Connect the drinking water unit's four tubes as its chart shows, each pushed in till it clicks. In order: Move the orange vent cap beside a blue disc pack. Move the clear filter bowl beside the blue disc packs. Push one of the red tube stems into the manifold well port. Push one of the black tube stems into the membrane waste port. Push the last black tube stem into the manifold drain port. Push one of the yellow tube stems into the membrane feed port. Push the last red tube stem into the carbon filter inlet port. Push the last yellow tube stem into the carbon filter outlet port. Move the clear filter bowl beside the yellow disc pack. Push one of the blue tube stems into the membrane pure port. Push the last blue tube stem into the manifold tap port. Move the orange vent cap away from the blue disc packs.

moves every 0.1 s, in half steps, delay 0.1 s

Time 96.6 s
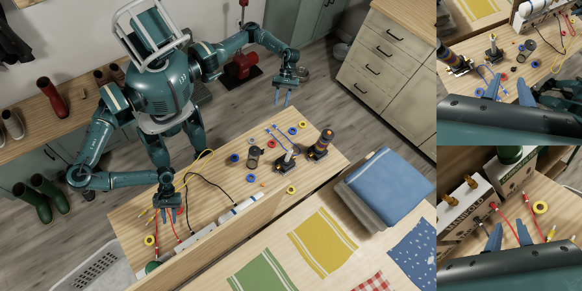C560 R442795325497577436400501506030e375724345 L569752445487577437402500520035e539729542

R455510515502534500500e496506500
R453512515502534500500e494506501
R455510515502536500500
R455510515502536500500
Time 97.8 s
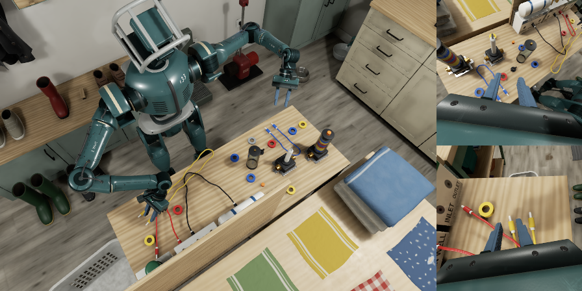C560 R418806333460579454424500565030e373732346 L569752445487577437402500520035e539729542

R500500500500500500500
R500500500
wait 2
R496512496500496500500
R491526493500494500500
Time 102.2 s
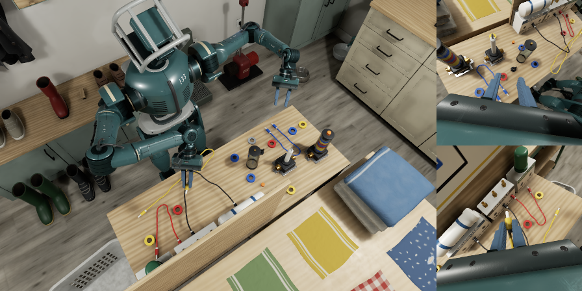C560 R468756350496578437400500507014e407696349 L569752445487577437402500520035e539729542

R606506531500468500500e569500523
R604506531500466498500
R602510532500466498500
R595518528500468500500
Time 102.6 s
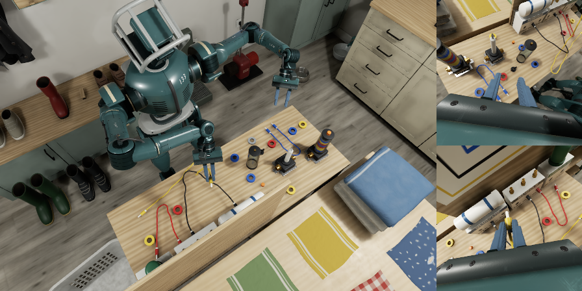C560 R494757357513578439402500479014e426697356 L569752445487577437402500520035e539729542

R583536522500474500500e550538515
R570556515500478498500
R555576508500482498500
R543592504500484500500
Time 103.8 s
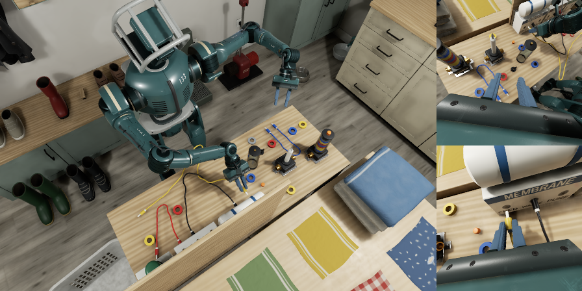C560 R526803362534578447416500446014e445727365 L569752445487577437402500520035e539729542

R500514496
hold
hold
hold
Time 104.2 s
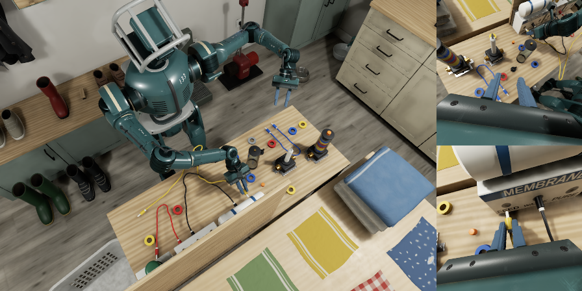C560 R526807362534578448416500445014e445730366 L569752445487577437402500520035e539729542

hold
R501500494502500502500
R505502487504500502500
R507502485
R509500485
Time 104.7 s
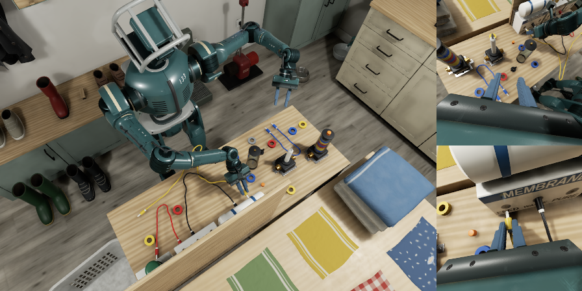C560 R527807360534579449416500445014e445730365 L569752445487577437402500520035e539729542

R509498487
R507500489
R505500489
R505500487
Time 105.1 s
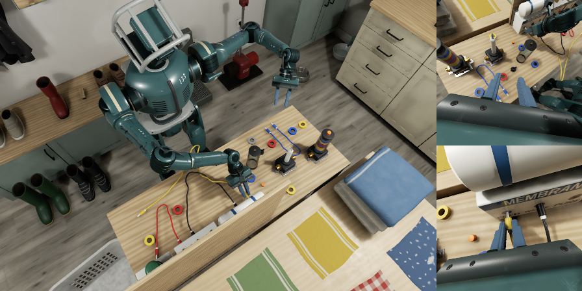C560 R529807358534579449416500445014e445730366 L569752445487577437402500520035e539729542

R505500485
R504498483
R504498483498500500500
hold
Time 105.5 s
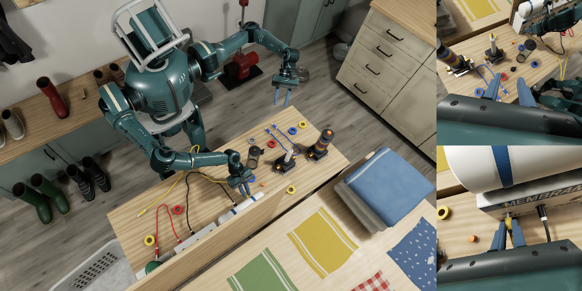C560 R529807357533580450417500445014e445731366 L569752445487577437402500520035e539729542

hold
R503500486
R502500484
R507500475
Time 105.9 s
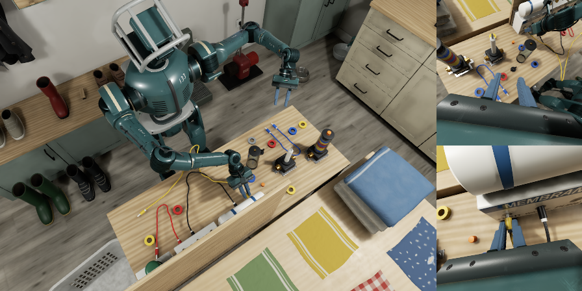C560 R529807357533580450417500444014e445731366 L569752445487577437402500520035e539729542

R512498463
R514498458
R515498452
R513496446
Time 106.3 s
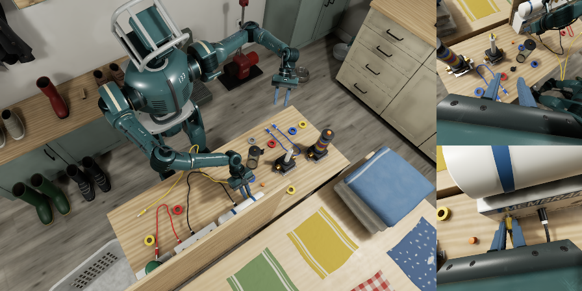C560 R530807356533581452417500444014e446731366 L568752446487576437402500520035e539729542

R510496445491504495500
R506494445489504495500
R506494443
hold
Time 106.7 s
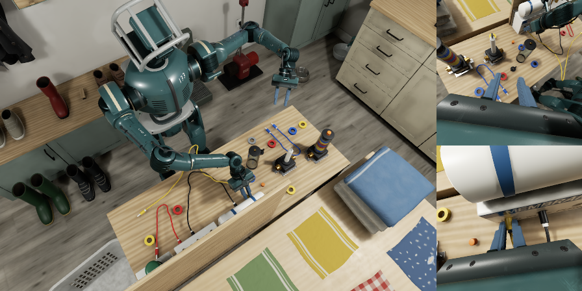C560 R530807355533582453418501443014e445731366 L569752446487576437402500520035e539729542

hold
R506494457
R503496470
R502496482
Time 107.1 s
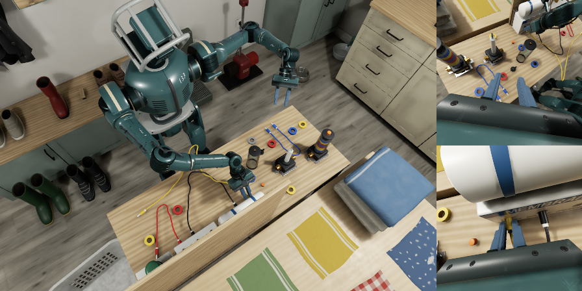C560 R530807355534581452418501443014e445731366 L569752445487576437402500520035e539729542

R501496490
R501496492
hold
hold
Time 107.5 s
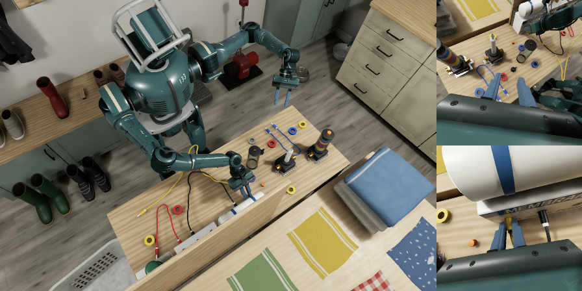C560 R530807355534580450417500444014e446731366 L569752445487577437402500520035e539729542

R499498494
R500498498
R500498502
R500500504
hold
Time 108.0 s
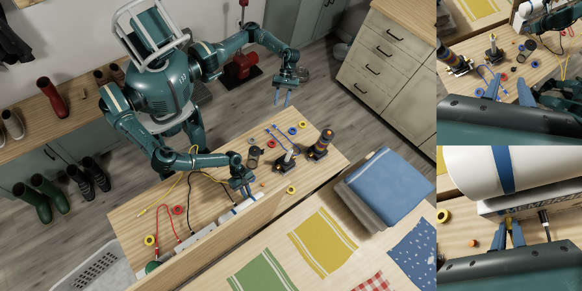C560 R530807355534579449417500445014e446731367 L569752445487577437402500520035e539729542

hold
hold
R498500504500500498516
hold
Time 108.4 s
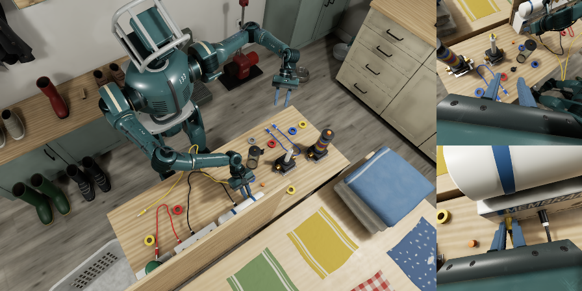C560 R530807355534579448416500445014e446731367 L569752445487577437402500520035e539729542

hold
hold
R500494500
R498486504
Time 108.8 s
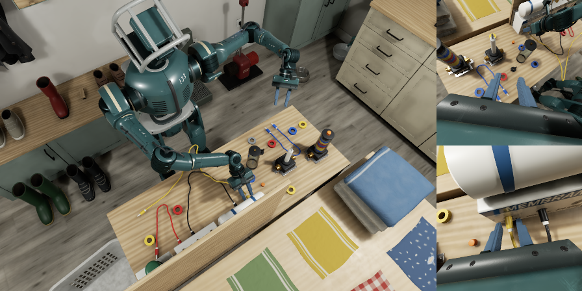C560 R530807355534579448416500445030e446731366 L569752445487577437402500520035e539729542

R497476508
R493464511
R491454511
R493446511
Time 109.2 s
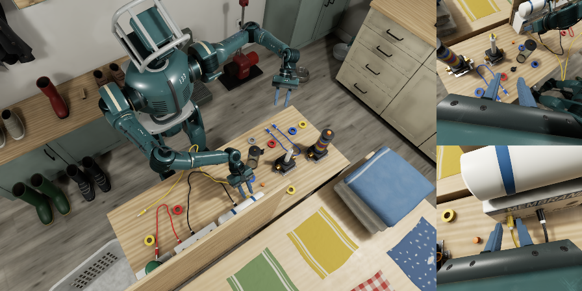C560 R529800357534578448417500445030e444726364 L569752445487577437402500520035e539729542

R493450511
R493458509
R497472506
hold
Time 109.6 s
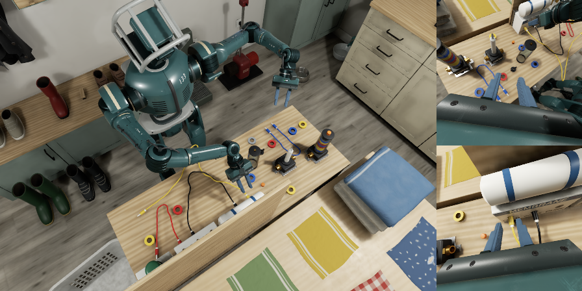C560 R528790359534578448416500445030e443721363 L569752445487577437402500520035e539729542

R500498500
R500500500
hold
R489502495498502500500
R470504483498504500500
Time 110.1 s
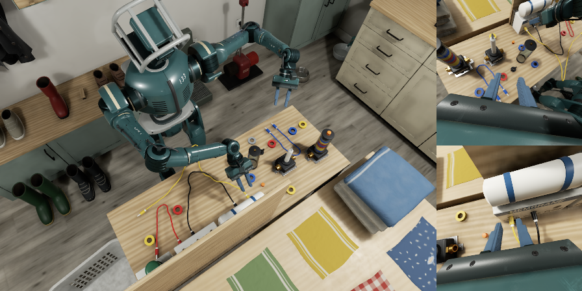C560 R528789359534578448416500445030e442720362 L569752445487577437402500520035e539729542

R448504467500508500500e465490471
R429506455500510500500e450488463
R418508450498512500500e440490460
R414510449498512500500e436488462
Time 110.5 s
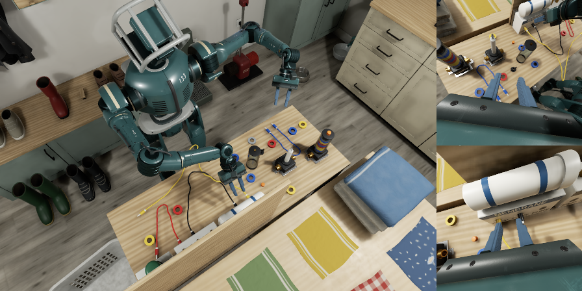C560 R515791352531578445413500451030e432718355 L569753445487577437402500520035e539729542

R414510447498512498500
R412510445498514498500
R412508447498514500500
R412508447498514500500e429492477
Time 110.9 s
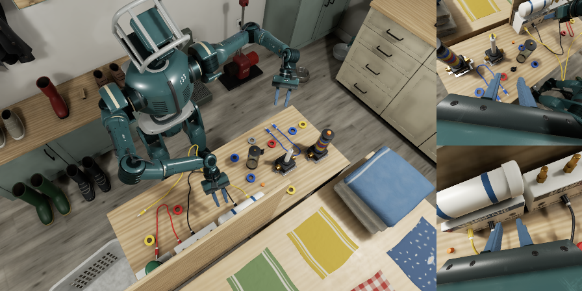C560 R498792341527577442409500458030e420717349 L569752445487577437402500520035e539730542

R412510447498512500500e428490481
R412510447500512500500
R410510447500514500500
R410508447498514500500
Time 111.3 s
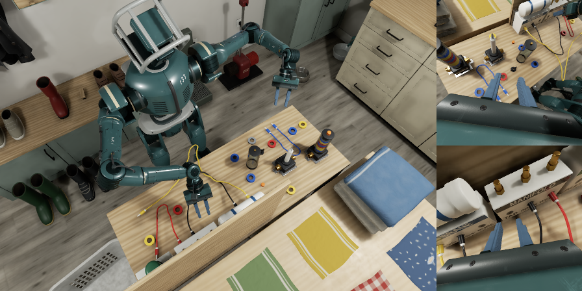C560 R476795328521576439405500468030e399716344 L569752445487577437402500520035e539730542

R410510447498512500500e427498497
R412510447498512500500e430494501
R412508447498514500500
R412510449498514500500
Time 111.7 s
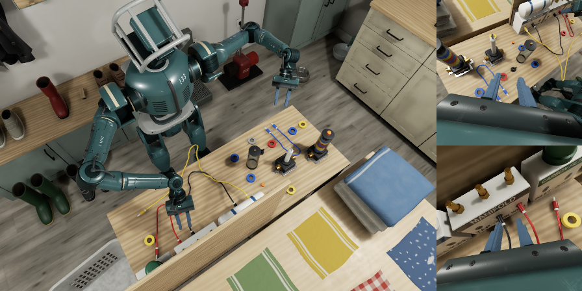C560 R459796318515575436403500476030e387716344 L569752445487577437402500520035e539729542

R412510449498512500500
R414512451498512500500e427518516
R423518456498512498500
R436526462498510498500
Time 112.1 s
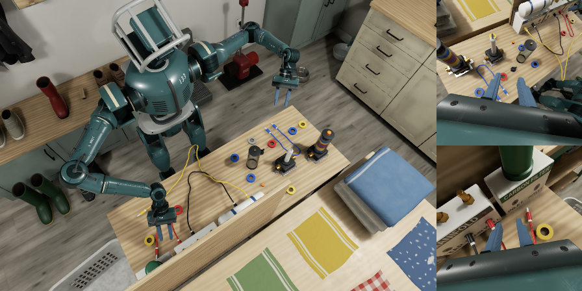C560 R440799307509575434401500486030e370719346 L569752445487577437402500520035e539729542

R455532472500508500500
R474534483
R487524491498502500500
R496512498
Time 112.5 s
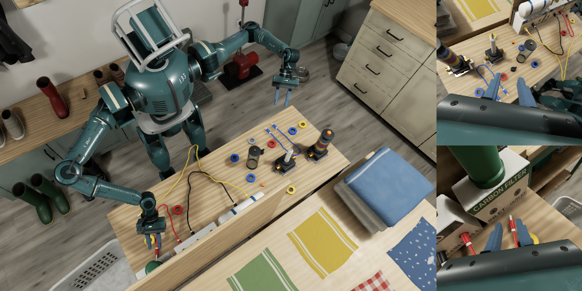C560 R429805300506574433400500492030e365722348 L569752445487577437402500520035e539729542

R500502500
hold
hold
hold
R502514498506498501500
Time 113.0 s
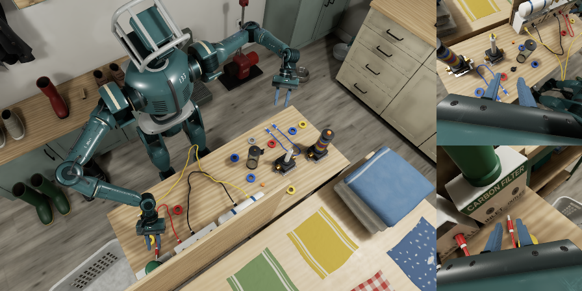C560 R429807300505574433400500492030e365723348 L569752445487577437402500520035e539729542

R503528494512496501500
R503536494512496501500e504520500
R502534496508498501500
R500528500
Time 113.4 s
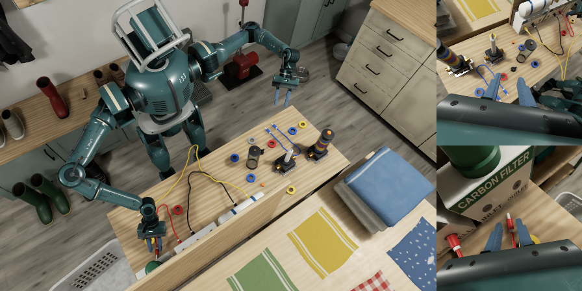C560 R429813299506578438400500490030e366725348 L569753445487577437402500520035e539729542

R500520500
R500512500
hold
hold
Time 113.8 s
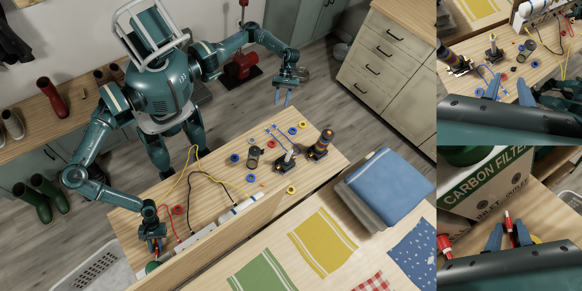C560 R429816299506579439401500490030e367728348 L569752445487577437402500520035e539729542

R500502500502500500471
hold
hold
hold
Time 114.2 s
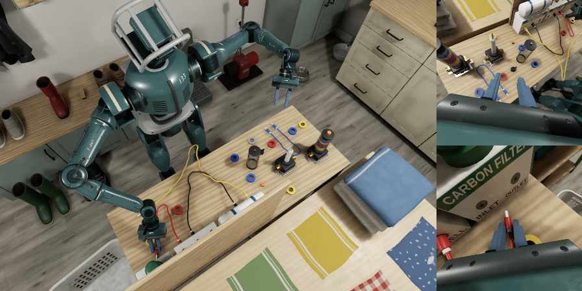C560 R429816299506579439400500490014e367728348 L569752445487577437402500520035e539729542

hold
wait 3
R500496502500498500500
R500486502500496500500
R500470504500490500500
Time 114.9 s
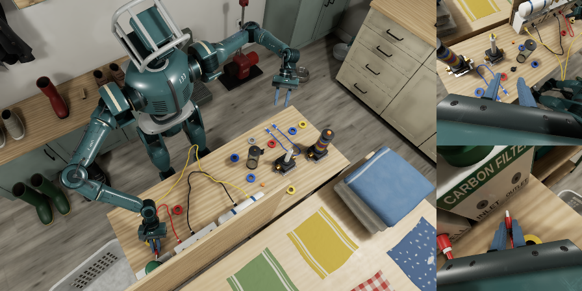C560 R429816299507579439401500489014e367728348 L569752445487577437402500520035e539729542

R499460506500482500500
R497460510500474500500
R499466510500468500500
R503474508498464500500e458494520
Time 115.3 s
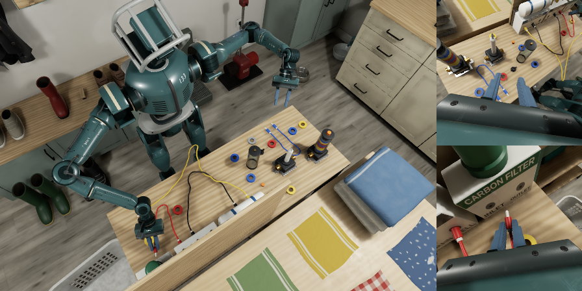C560 R429808301514579441403500477014e360724350 L569752445487577437402500520035e539729542

R506482503498464500500
R508492499500468500500
R510504495500476500500
R509512493500484500500e502508500
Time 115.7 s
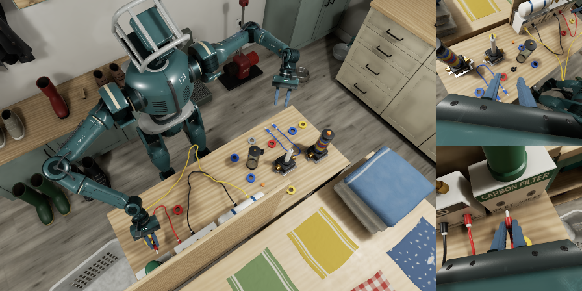C560 R430804301531579446413500450014e353723354 L569752445487577437402500520035e539729542

R509514491500490500500e506512497
R505512493e506512497
hold
R502500500
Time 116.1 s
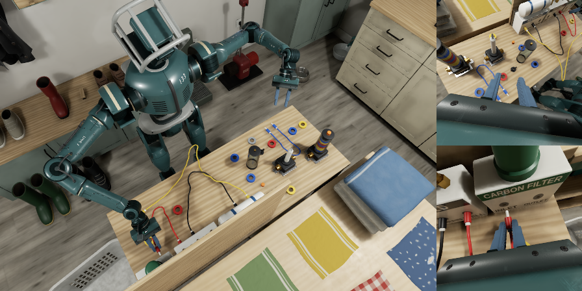C560 R432807300534579448417500445014e354725353 L569753445487577437402500520035e539729542

hold
hold
hold
R506498497
R512498495
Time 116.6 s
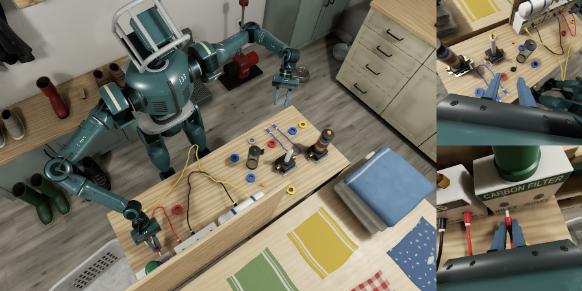C560 R432807300534579448416500445014e354725353 L569752445487577437402500520035e539729542

R511498493
R507500491
R505500491
R505500491
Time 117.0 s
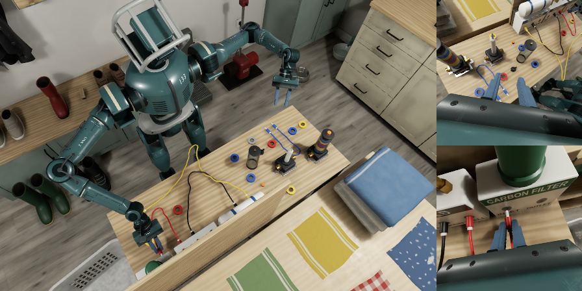C560 R434807298534579448416500445014e356725352 L569752445487577437402500520035e539729542

R505500491
R505500491
R505500491
R509498491
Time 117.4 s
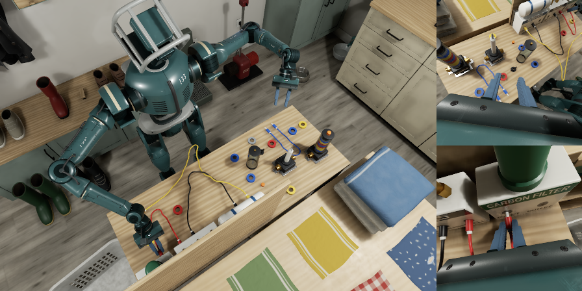C560 R435807296534579449416500445014e358725351 L569752445487577437402500520035e539729542

R511498489
R511498487
hold
hold
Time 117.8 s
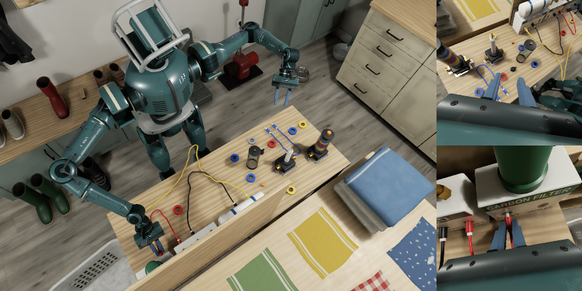C560 R436807296533579449416500445014e359725351 L569752445487577437402500520035e539729542

hold
hold
R509498493
R514498484
R522496476
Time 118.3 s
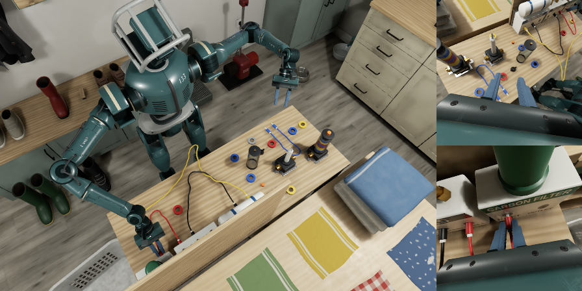C560 R436807295533579449416500446014e360725350 L569752445487577437402500520035e539729542

R525496471
R529496467
R531492467
R533490464
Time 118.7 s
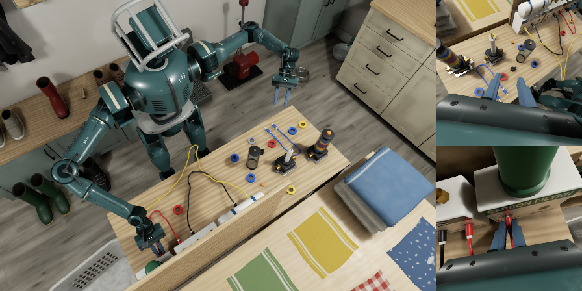C560 R436807295531581450416499446014e362724349 L569752446487576437402500520035e539729542

R533488466491496491500
R531488467
hold
hold
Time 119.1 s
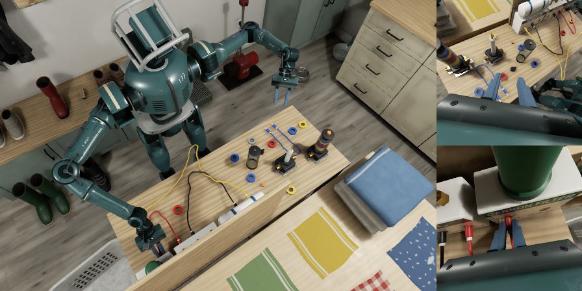C560 R437807294532581451416500445014e362724349 L568752445487576437402500520035e539729542

hold
hold
R522488480
R513488489
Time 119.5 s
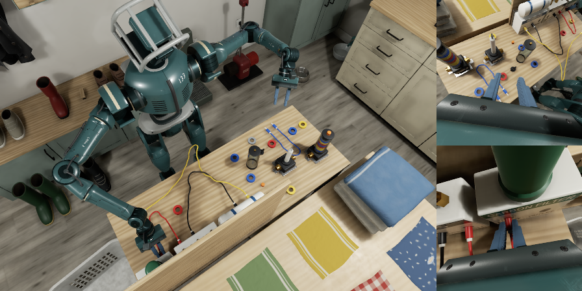C560 R437807293532581451416500445014e362724349 L569752445487576437402500520035e539729542

R506490495
R500490500493498495500
R500490502
hold
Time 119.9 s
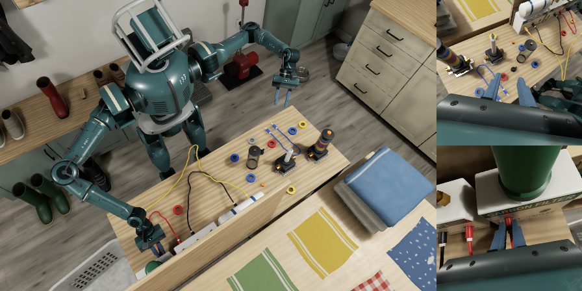C560 R437807293534579449417500445014e360725350 L569752445487577437402500520035e539729542

hold
R500492500498500498516
hold
R498486504
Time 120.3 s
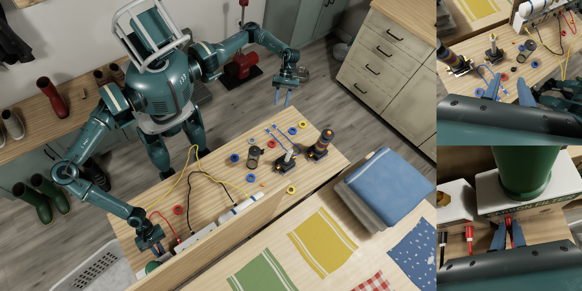C560 R437806293535578448417501445023e360725350 L569752445487577437402500520035e539729542

R495486507
R493472507
R491460513
R491450513
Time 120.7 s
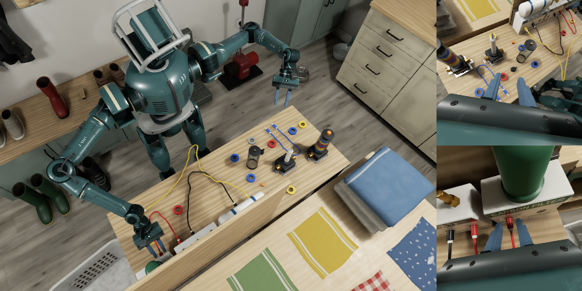C560 R436800295535578448417501445030e356723352 L569752445487577437402500520035e539729542

R493448513e477478512 Le500500500
R493454509e479480512
R495464507e485484510
R496480504e492494505
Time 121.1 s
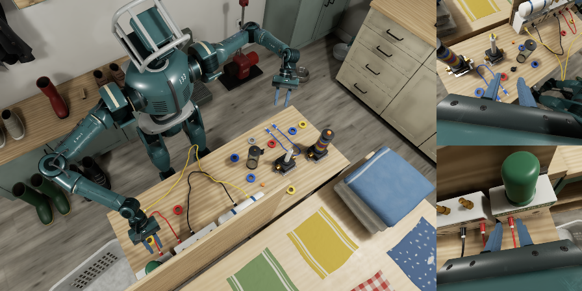C560 R434790297535578448417501445030e351719355 L569752445487577437402500520035e539729542

hold
hold
hold
R497502508498506500500
R492504517498516500500
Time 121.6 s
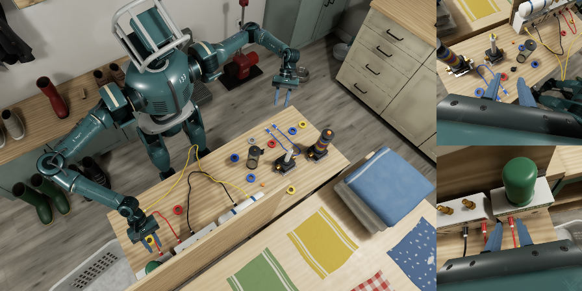C560 R434789298534578448416500445030e351719355 L569752445487577437402500520035e539729542

R485506526500524500500
R481508532500530500500
R479510534500534500500
R479508534500534500500
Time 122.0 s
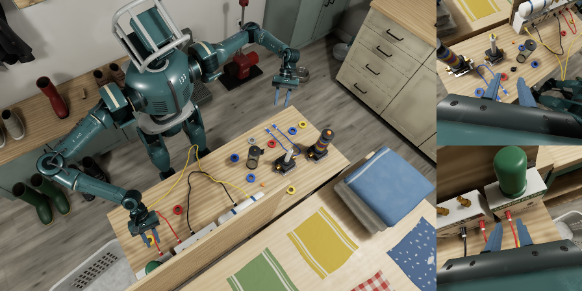C560 R431790304523578442407500463030e350721355 L569752445487577437402500520035e539729542

R480510536498534500500
R478510538498536500500
R478508538498536500500
R480508538498534500500e519500488
